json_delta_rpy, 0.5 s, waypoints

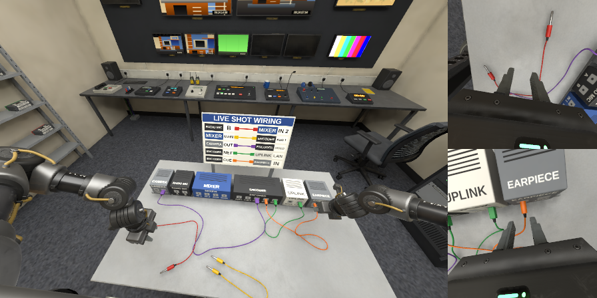R 514 -427 94, 37 1 -93, 4 -100 0, 32. L 331 327 122, 7 -1 -100, 100 -2 7, 35. Base. Camera 134 8 799, 74 7 -67, 9 -100 0

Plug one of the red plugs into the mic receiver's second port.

{"right": {"position": {"x": -125.7, "y": 76.1, "z": 34.6}, "rotation": {"roll": 0.5, "pitch": -0.6, "yaw": 31.5}, "grip": 0.32}, "left": {"position": {"x": 64.6, "y": 79.6, "z": -58.7}, "rotation": {"roll": 22.4, "pitch": 3.4, "yaw": 12.2}}}
